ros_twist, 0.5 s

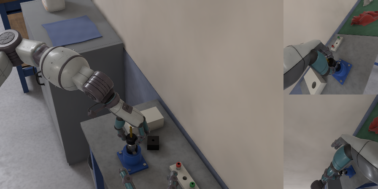R 691 -182 361, 23 96 17, 92 -16 -36, 119, tips 21 -14 152, 30 130 154, 6 130 155. L 747 148 143, 0 1 -100, -88 47 0, 32, tips 21 -31 153, 34 -84 155, 9 -83 154. Base. Camera 491 -685 1123, 25 71 -66, 94 -34 0

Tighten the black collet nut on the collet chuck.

right_twist: {linear: {x: 0.000, y: 0.000, z: 0.000}, angular: {x: 0.00, y: 0.00, z: 0.00}}
right_gripper: {position: 0.119}
right_thumb: {thumb_x: 0.000, thumb_y: 0.000, thumb_z: 0.000}
right_index: {index_x: 0.000, index_y: 0.000, index_z: 0.000}
right_middle: {middle_x: 0.000, middle_y: 0.000, middle_z: 0.000}
left_twist: {linear: {x: 0.001, y: 0.000, z: 0.001}, angular: {x: 0.00, y: -0.01, z: -0.87}}
left_gripper: {position: 0.017}
left_thumb: {thumb_x: 0.000, thumb_y: 0.000, thumb_z: 0.000}
left_index: {index_x: 0.000, index_y: 0.000, index_z: 0.000}
left_middle: {middle_x: 0.000, middle_y: 0.000, middle_z: 0.000}
cmd_vel: {linear: {x: 0.000, y: 0.000}, angular: {z: 0.000}}
